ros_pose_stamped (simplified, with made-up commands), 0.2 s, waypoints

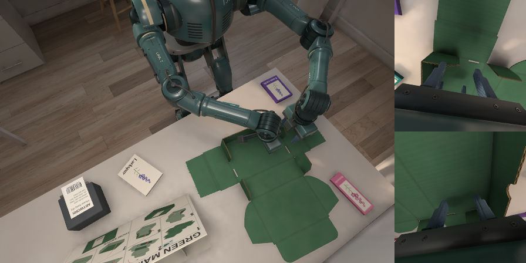R 579 33 44, -1 25 -97, -100 -1 0, 56. L 583 114 80, -1 0 -100, 100 1 -1, 60. Base. Camera 774 -314 836, -39 15 -91, 39 92 -2
right_pose: {position: {x: 0.5791, y: 0.0330, z: 0.0437}, orientation: {x: -0.706, y: 0.697, z: 0.092, w: 0.090}}
right_gripper: {position: 0.0555}
left_pose: {position: {x: 0.5833, y: 0.1144, z: 0.0796}, orientation: {x: -0.704, y: -0.710, z: 0.005, w: 0.004}}
left_gripper: {position: 0.0598}
base: {forward: 0.0000, left: 0.0000, turn_left: 0.000}

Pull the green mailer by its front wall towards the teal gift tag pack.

right_pose: {position: {x: 0.5566, y: 0.0372, z: 0.0947}, orientation: {x: -0.706, y: 0.696, z: 0.092, w: 0.091}}
left_pose: {position: {x: 0.5843, y: 0.1152, z: 0.0736}, orientation: {x: -0.703, y: -0.711, z: -0.001, w: 0.000}}
left_gripper: {position: 0.0595}
base: {forward: -0.0002, left: -0.0002, turn_left: 0.000}
